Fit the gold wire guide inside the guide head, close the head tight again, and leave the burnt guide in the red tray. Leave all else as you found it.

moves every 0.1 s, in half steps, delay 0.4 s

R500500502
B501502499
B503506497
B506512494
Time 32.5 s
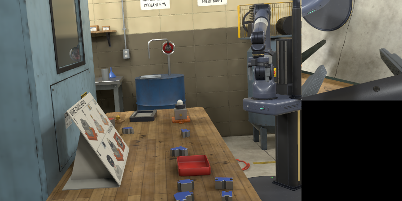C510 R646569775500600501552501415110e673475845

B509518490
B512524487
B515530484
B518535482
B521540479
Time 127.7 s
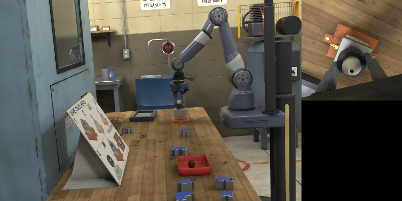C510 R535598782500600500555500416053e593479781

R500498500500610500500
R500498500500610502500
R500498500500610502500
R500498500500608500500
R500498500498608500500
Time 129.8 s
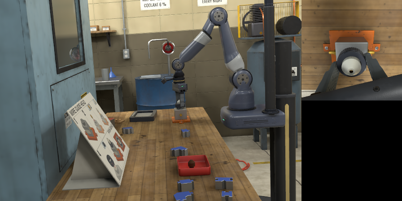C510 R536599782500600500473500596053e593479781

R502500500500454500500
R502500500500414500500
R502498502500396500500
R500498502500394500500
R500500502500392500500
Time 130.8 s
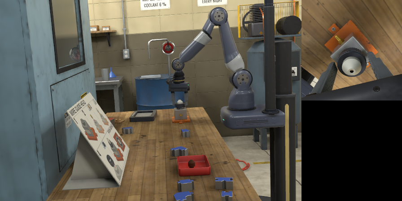C510 R536598782500600501406500535064e593479781

R500500502500392500500
R502500502500392500500
R500498500500392500500
R500498500500392500500
R500498500500392500500
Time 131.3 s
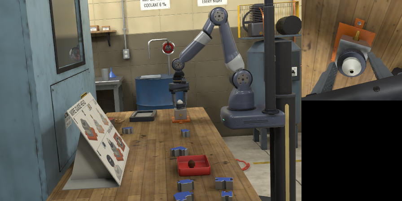C510 R536598782500600501421500438064e593479781

R502500502500392500500
R502500502500392500500
R502500500500392500500
R500500500500392500500
R500500500500390500500
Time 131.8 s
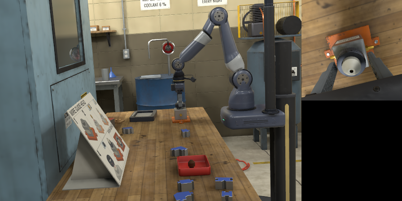C510 R535598782500600500511500401064e593479781

R500498500500392500500
R502498500500390502500
R502498502500390502500
R502500502502392500500
R500500500502392500500
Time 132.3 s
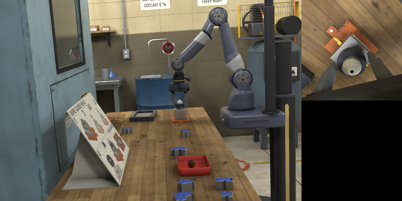C510 R535598782500600500590500457064e593479781

R500500500500392500500
R500498500500390500500
R500498500500400500500
R502498500500436500500
R502500502
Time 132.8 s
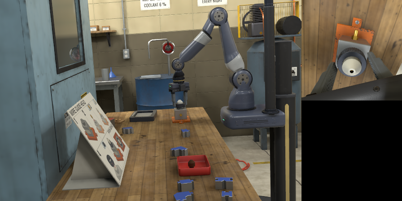C510 R536598782500600500584500554064e593479781

hold
R500500500500500500460
R500500500500500500460
R502500500500500502460
R500498500498500502460
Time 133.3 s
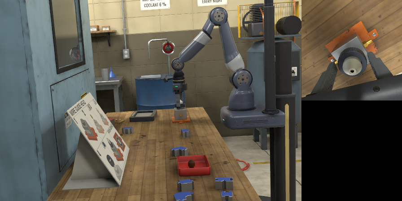C510 R536598782501600500530500595064e593479781

R500498500498508500490
R500498500498546500490
R500498500498586500490
R500500498498604500500
R500498498498608500500
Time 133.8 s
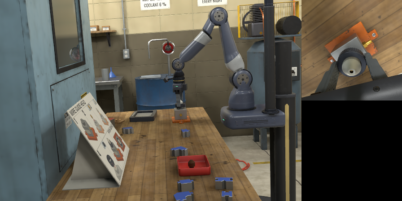C510 R536598782500600500530500595053e593479781

R500498498498610500500
R500498498498610500500
R500498498498608500500
R500500498500608502500
R500500498500610502500
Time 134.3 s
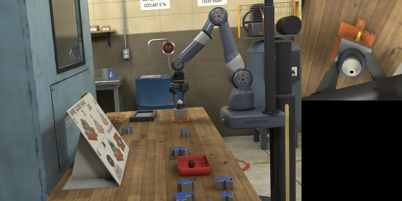C510 R536598782500600500586500551053e593479781

R500498498500610502500
R500498500500610502500
R500498500500608502500
R498498500500608502500
R498498500500608500500
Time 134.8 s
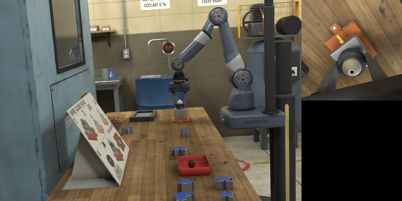C510 R536598782500600500588500453053e593479781

R498498500500610500500
R498500500500610502500
R500500500500608500500
R500498500500608500500
R500498500500610500500
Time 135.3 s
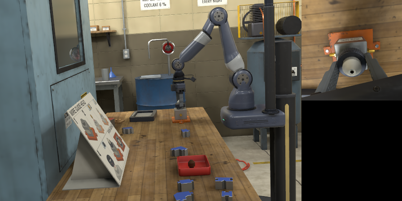C510 R536599782500600500507500400053e593479781

R500498500500610500500
R500498500500608500500
R500500500500608500500
R500500500500608500500
R500498500500608500500
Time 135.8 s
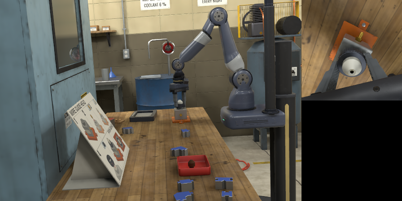C510 R536599782500600500418500442053e593479781

R500498500500608500500
R500498500500608500500
R500500500500610500500
R500500500500602500500
R500498500500562500500
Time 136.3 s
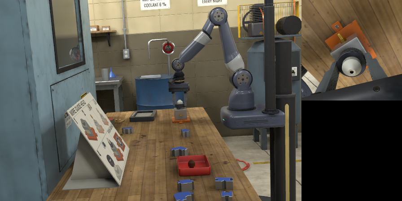C510 R536599782500600500408500539053e593479781

R500498500500522500500
hold
hold
R500498500500500500511
hold
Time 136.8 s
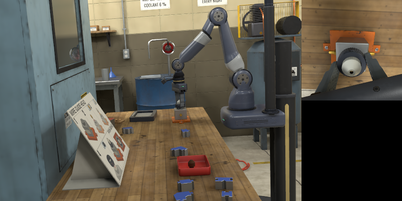C510 R536599782500600500471500596053e593479781

hold
R502500500500498500500
R502500500500490500500
R502500500500454500500
R502500500500414500500
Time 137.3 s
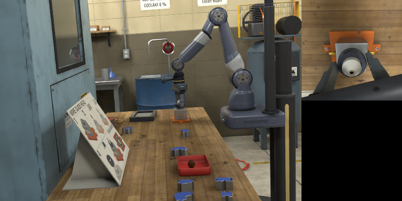C510 R535599782500600500474500596062e593479781

R500500502500396500500
R500498502500392500500
R502498500500392500500
R502500500500390500500
R500500502500392500500
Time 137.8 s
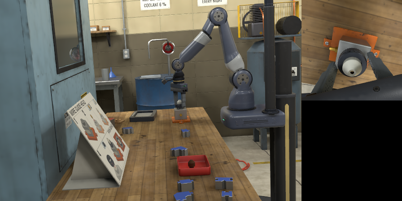C510 R536599782500600500443500582064e593479781

R500500502500392500500
R502498500500392500500
R502500500500390500500
R500500500500390500500
R500500502500392500500
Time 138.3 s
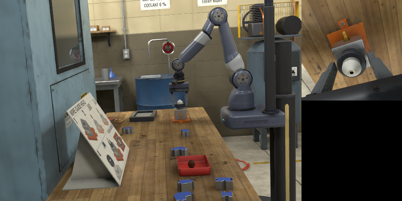C510 R535599782500600501400500495064e593479781

R502498500500392500500
R502498500500392500500
R500500500500390500500
R500500502500392500500
R502500502500392500500
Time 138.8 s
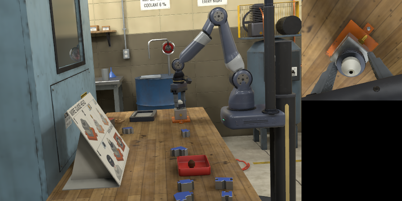C510 R535599782500600500452500412064e593479781

R502498500500392500500
R500498500500392500500
R500498500500392502500
R502500502500392502500
R502500502502390500500
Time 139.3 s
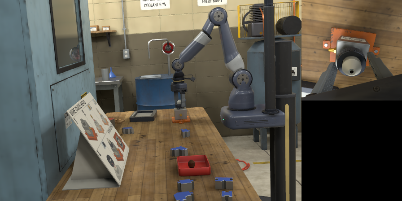C510 R535599782500600500549500413064e593479781

R500500500502392500500
R500500500500392500500
R502500500500392500500
R502498500500392500500
R502498500500392500500
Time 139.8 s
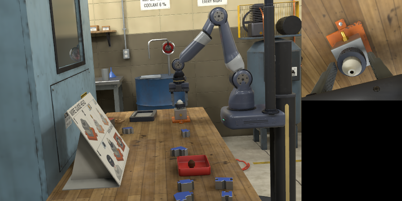C510 R535599782500600500600500496064e593479781

R500500502500400500500
R500500502500436500500
hold
hold
R502500500500500502460
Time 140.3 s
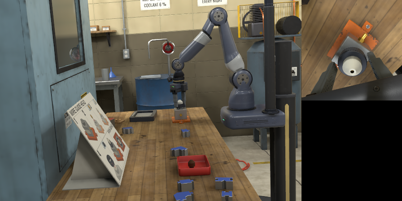C510 R535599782500600500556500583064e593479781

R502500500500500502460
R502498500500500500460
R500498500500502500460
R498498500498508500490
R498498500498546500490
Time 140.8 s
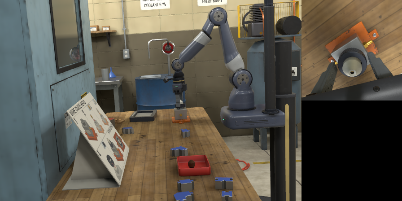C510 R535599782500600500530500595063e593479781

R498498500500586500490
R498498500500606500500
R498498500500610500500
R500498500500610500500
R500498500500610500500
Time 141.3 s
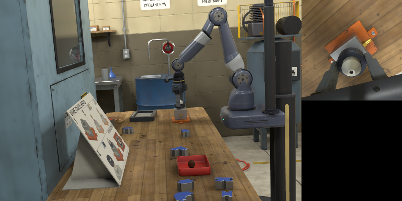C510 R536599782501600500543500590053e593479781

R500498500500610500500
R500498500500610500500
R500498500500608500500
R500498500500608500500
R500498500500610500500
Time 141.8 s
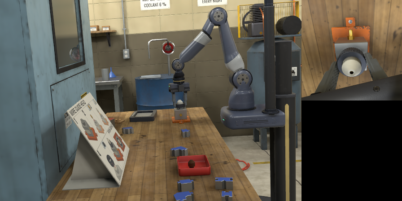C510 R536599782500600500599500512053e593479781

R500498500500608500500
R500498500500608500500
R500498500498610500500
R500498500498610500500
R500498500500608500500
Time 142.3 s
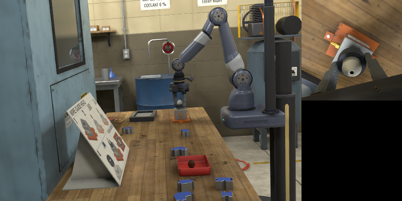C510 R536599782500600500563500422053e593479781

R500498500500608500500
R500498498500610500500
R500498498500608500500
R500498498500608500500
R500498498500608500500
